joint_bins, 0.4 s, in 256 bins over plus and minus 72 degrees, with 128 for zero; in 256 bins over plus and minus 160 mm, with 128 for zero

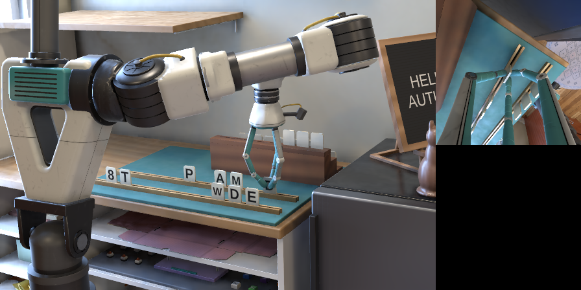R joints 122 60 -121 109 -83 76 49, 504 -250 50, 0 0 -100, -100 7 0, 7, tips 0 -11 199, 8 5 200, -8 5 200. Torso joints 230. Base. Camera -1032 -938 615, 85 46 -27, 46 -89 -5

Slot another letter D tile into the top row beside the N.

128 128 128 128 128 128 128 0 128 130 128 125 126 127 131 126 127 128 128 128 128
